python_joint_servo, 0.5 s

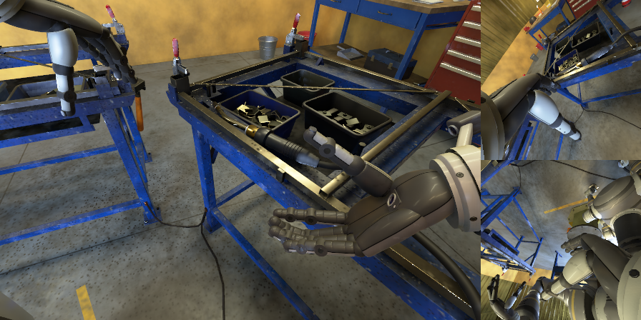R joints 112 50 -73 134 -63 43 -11, 485 51 347, -3 99 13, -29 11 -95, 81, tips 13 -10 103, 18 89 104, 3 90 105, -11 90 102, -24 88 86. L joints 67 76 11 137 87 -106 45, 505 319 382, 0 0 -100, -100 0 0, 81, tips 13 10 103, 18 -89 104, 3 -90 105, -11 -90 102, -24 -88 86. Torso joints 126. Camera 314 34 522, 68 31 -67, 41 -91 0
right.servo_j([1.947, 0.871, -1.281, 2.337, -1.098, 0.756, -0.189])
right.gripper.move(0.081)
right.move_thumb(0.013, -0.010, 0.103)
right.move_index(0.018, 0.089, 0.104)
right.move_middle(0.003, 0.090, 0.105)
right.move_ring(-0.011, 0.090, 0.102)
right.move_little(-0.024, 0.088, 0.086)
left.servo_j([1.178, 1.328, 0.184, 2.390, 1.511, -1.850, 0.785])
left.gripper.move(0.081)
left.move_thumb(0.013, 0.010, 0.103)
left.move_index(0.018, -0.089, 0.104)
left.move_middle(0.003, -0.090, 0.105)
left.move_ring(-0.011, -0.090, 0.102)
left.move_little(-0.024, -0.088, 0.086)
torso.move(0.126)

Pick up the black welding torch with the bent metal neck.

right.servo_j([1.926, 0.801, -1.411, 2.266, -0.740, 0.161, 0.544])
left.servo_j([1.177, 1.328, 0.185, 2.390, 1.511, -1.850, 0.785])
